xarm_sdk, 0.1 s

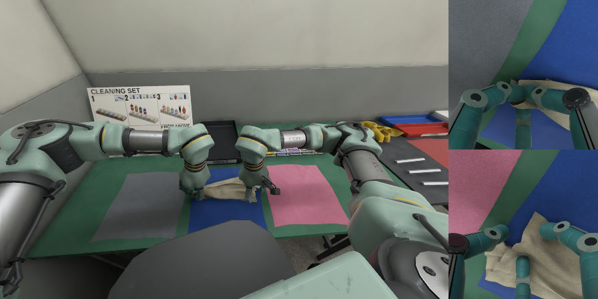R 356 -216 18, -3 -13 -99, 23 96 -14, 40, tips 0 -26 147, 26 14 147, -25 14 147. L 405 -9 28, 3 13 -99, 73 -68 -7, 0, tips 0 8 143, 5 -3 142, -8 -5 142. Base. Head -17 43. Camera 105 -26 503, 70 -22 -68, -30 -96 0
right.set_servo_cartesian([355.9, -215.6, 18.1, -172.1, 0.3, 166.5])
right.set_gripper_position(242)
right.move_thumb(0.0, -26.1, 146.6)
right.move_index(25.7, 14.4, 146.9)
right.move_middle(-25.4, 14.2, 146.6)
left.set_servo_cartesian([404.5, -9.2, 28.2, -176.1, -6.9, 46.8])
left.set_gripper_position(0)
left.move_thumb(0.0, 7.8, 142.7)
left.move_index(5.1, -3.1, 141.7)
left.move_middle(-7.8, -4.6, 142.0)
base.move(0.0, 0.0, 0.0)
head.move(-17.2, 43.0)

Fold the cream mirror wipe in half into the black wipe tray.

right.set_servo_cartesian([354.7, -213.8, 16.6, -172.0, 0.5, 166.4])
right.set_gripper_position(194)
right.move_thumb(0.0, -23.0, 146.6)
right.move_index(20.8, 11.9, 146.9)
right.move_middle(-20.9, 11.6, 146.5)
left.set_servo_cartesian([404.6, -9.2, 28.1, -176.1, -6.9, 46.8])
left.set_gripper_position(80)
left.move_thumb(0.0, -9.7, 131.2)
left.move_index(-15.8, 9.2, 123.8)
left.move_middle(14.4, 8.2, 124.2)
base.move(0.0, -0.1, 0.0)
head.move(-17.3, 43.0)
